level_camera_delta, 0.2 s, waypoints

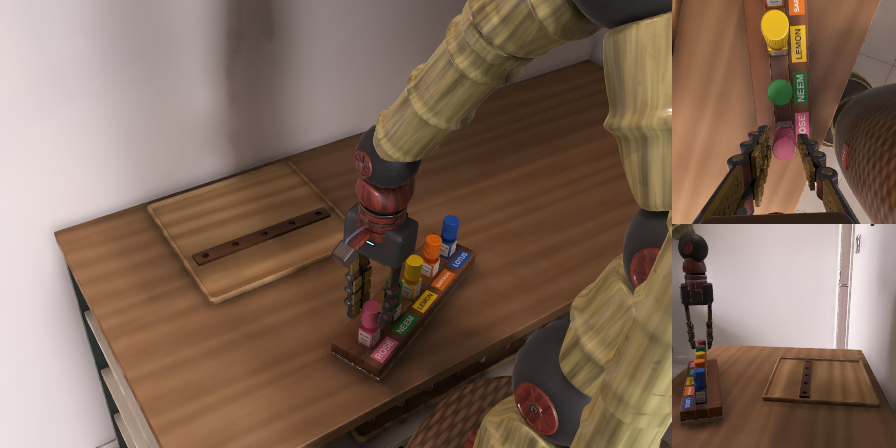R 85 765 714, 0 100 0, 80 0 -59, 34. Base. Camera 878, 3 65 76, 100 -4 0

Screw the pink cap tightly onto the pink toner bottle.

R499500500500501500486 B500500500
